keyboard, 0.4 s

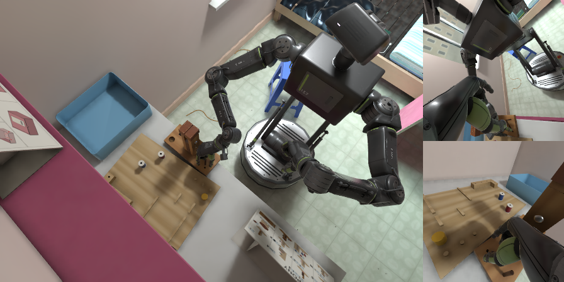R -22 1190 344, -4 92 -38, -99 2 15, 25, tips 15 20 127, 14 76 129, 6 44 74, -10 40 65, -21 40 59. L 269 882 275, -34 94 8, -27 -1 -96, 46, tips 15 -5 124, 15 -88 125, 7 -43 74, -10 -40 66, -21 -39 59. Base. Camera 1261, 1 93 36, 100 -1 0

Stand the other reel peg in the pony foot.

R> z46 thumb 1 -14 -3 index 3 10 -2 ring 0 0 1 little 0 -1 1
